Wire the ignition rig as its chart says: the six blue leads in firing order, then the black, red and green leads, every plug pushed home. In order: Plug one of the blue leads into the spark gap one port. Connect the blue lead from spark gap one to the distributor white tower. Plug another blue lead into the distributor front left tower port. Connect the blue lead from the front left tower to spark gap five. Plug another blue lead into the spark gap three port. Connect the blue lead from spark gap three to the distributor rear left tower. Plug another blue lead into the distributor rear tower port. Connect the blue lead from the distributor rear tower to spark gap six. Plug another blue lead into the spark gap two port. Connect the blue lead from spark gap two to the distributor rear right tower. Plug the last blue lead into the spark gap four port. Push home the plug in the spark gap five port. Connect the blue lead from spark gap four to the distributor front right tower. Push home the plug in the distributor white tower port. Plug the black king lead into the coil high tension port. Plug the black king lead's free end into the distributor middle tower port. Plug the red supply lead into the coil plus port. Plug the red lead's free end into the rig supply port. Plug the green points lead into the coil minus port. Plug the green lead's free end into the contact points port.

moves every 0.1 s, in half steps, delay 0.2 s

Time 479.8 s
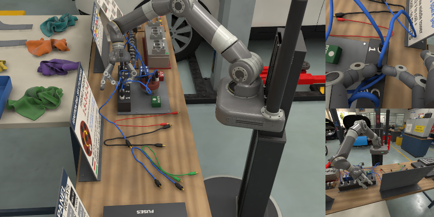C537 R456766652512579440402500480009t500482658i530595676m500514660r470594676e525663657

hold
hold
R499506503
R498512501
R498516501
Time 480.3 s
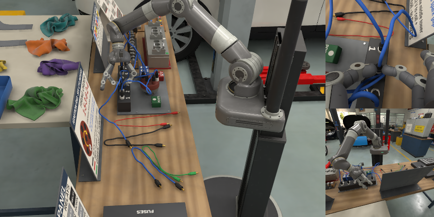C537 R456767652512579439402500480009t500482658i530595676m500514660r470594676e525664658

R498520501
R498524501501498497500
R498528501
R498532501
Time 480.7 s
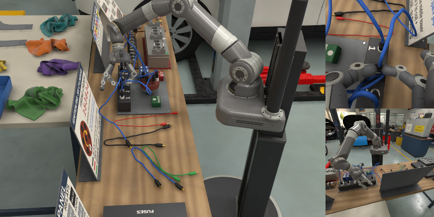C537 R456768652512579439402500481009t500482657i530595676m500514660r470594676e525664658

R500534500
R499528498500500500500
hold
R499520498
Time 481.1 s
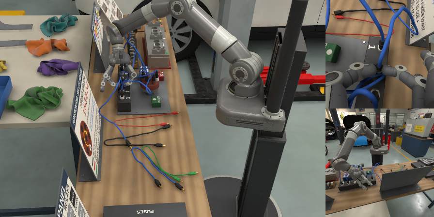C537 R456769652513579440402500480009t500482657i530595676m500514659r470594676e524666658

R499512498
R499506498
R499502498
hold
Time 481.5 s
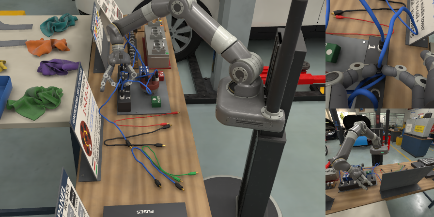C537 R456769652512579440402500480009t500482657i530595676m500514660r470594676e524665658

R499502498
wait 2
Rt500514492i500502499m500478486r500503499
Rt500501498i500514493m500495495r500515493
Rt500486502i500522487m500514500r500519490
Rt500480504i500520487m500522502r500522486
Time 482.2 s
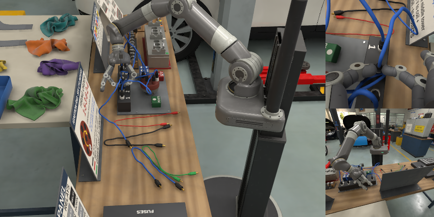C537 R456769652512579440402501480009t500482658i530596676m500514660r470596675e524665658

Rt500478504i500516489m500524503r500516489
Rt500483501i500511491m500514502r500513490
Rt500488499m500505500
Rt500493498
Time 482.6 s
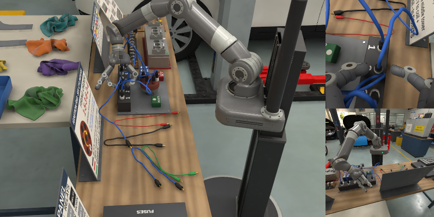C537 R455769652513579440402501480047t500464661i530620661m500534662r470620661e524665658

R500498500i500505496m500499500
R499492503t500499500i500505496
R498480505t500502500
R498468510t500504500i500503497
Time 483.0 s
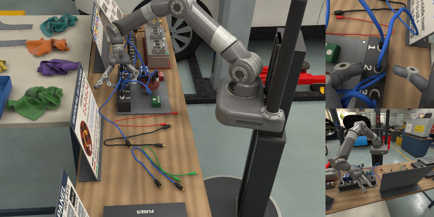C537 R455769652513579440402501480058t500455659i530621661m500536661r470624658e524665658

R497456517t500505500
R494444527t500505500
R492434536t500504500
R492428541t500503500
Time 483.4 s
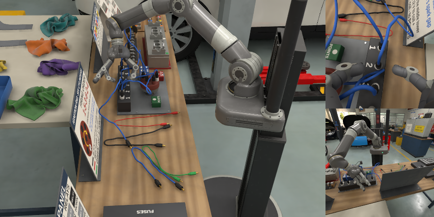C537 R455761655513579440402500480054t500458659i530624657m500536661r470624658e526663658

R492426545
R491424548
R491434543t500501500
R492454532
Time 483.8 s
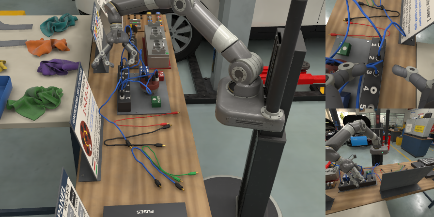C537 R453745665512579440402500480051t500462659i530625657m500536661r470624658e527662660

R497476517
hold
R500500500
hold
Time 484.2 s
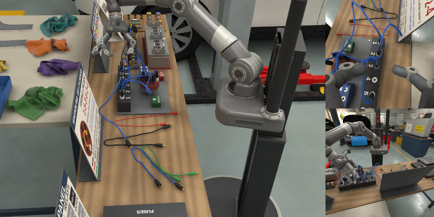C537 R452736671512579440402500480050t500462659i530625657m500536661r470624658e527665662

hold
R505488496504504500500t500508499m500492499
R509474491507510501500t500502500i500499501m500497499r500500499
R519454483514516502500t500506498i500495504m500489496r500498502
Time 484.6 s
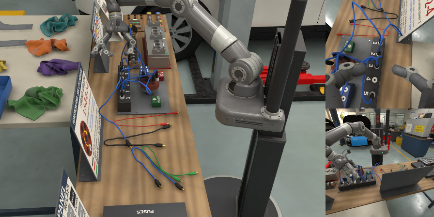C537 R452736671513579440402501481050t500463659i530625657m500535661r470624658e526666662

R525442478519522503500t500504499i500501500m500497499r500501499
R526434471521528504500t500507499i500501499m500495500
R527440468522530501500t500505499i500502499m500496499r500503497
R527456464519532498500t500509497i500495505m500487495r500499501
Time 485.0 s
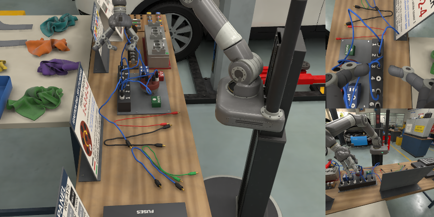C537 R455725667503585448400500495035t500468658i530623658m500527659r470622660e535650655

R526476460514534498500t500499500i500501500m500499500r500503497
R522488457513534499500t500503499i500498502m500493498r500501499
R522492457512536497500t500499501i500503497m500505503r500504496
R524494456511536495500t500500501r500505496
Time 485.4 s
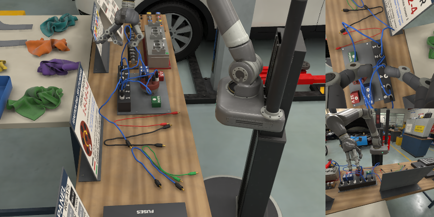C537 R461718659492592461402500521023t500474657i530623659m500520658r470621660e549633640

R524496456511536495500
R522496457511536495500i500504497r500504496
R522494457510534493500r500501499
R522496457510534493500i500503497
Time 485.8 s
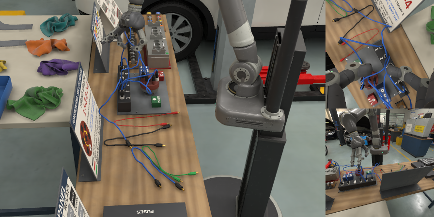C537 R466717649485595472412500547027t500474658i530622660m500524660r470624657e561625629

R522496455509536491500i500501499
R522496455509536491500
R520498456509536491500
R516504453507536492500
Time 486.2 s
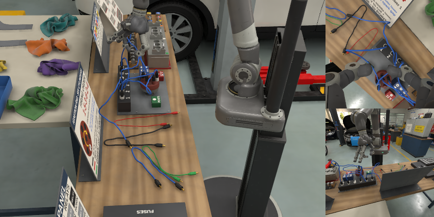C537 R471716640484597483428500570027t500473658i530625656m500524660r470625657e570621621

R512508453506536493500
R509512452504536494500
R507514451505536496500
R508516450506536495500
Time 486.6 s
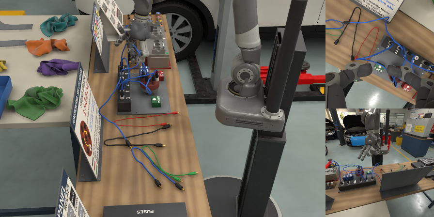C537 R474717630486599493450499587028t500473658i530625657m500524660r470625657e576619616

R508516448506538495500
R506518449504538494500
R507516451502538495500
R507516451502536495500
